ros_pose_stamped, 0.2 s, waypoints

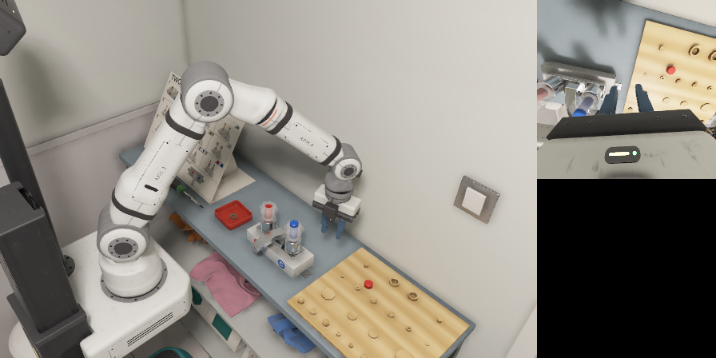R 502 -266 992, -1 1 -100, 27 -96 -2, 32. Base. Camera -249 -807 1873, 54 57 -62, 74 -68 2
pose: {position: {x: 0.5022, y: -0.2664, z: 0.9922}, orientation: {x: -0.991, y: -0.136, z: 0.007, w: 0.007}}
gripper: {position: 0.0315}
base: {forward: 0.0000, left: 0.0000, turn_left: 0.000}

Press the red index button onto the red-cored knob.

pose: {position: {x: 0.5128, y: -0.3157, z: 0.9579}, orientation: {x: -0.997, y: -0.082, z: 0.005, w: 0.002}}
base: {forward: 0.0002, left: 0.0000, turn_left: 0.000}
